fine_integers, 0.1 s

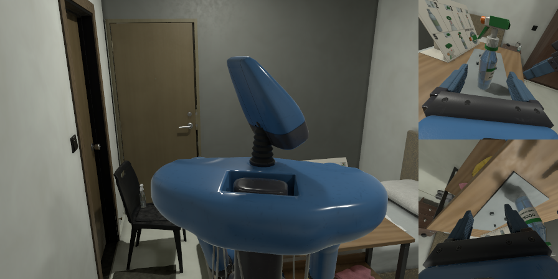R 528 -301 913, 46 -10 -88, 21 98 0, 70. L 604 -135 936, 59 -79 -18, -80 -60 -1, 88. Base. Camera -870 -23 1735, 94 20 -27, 20 -98 -2
52813,-30135,91264,2831,26364,-706,7026,60407,-13477,93592,18328,-9238,15360,8844,0,0,0

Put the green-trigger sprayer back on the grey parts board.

52809,-30139,91270,2834,26362,-714,7026,58701,-11251,95557,18296,-9246,15350,8844,-3,-20,-3
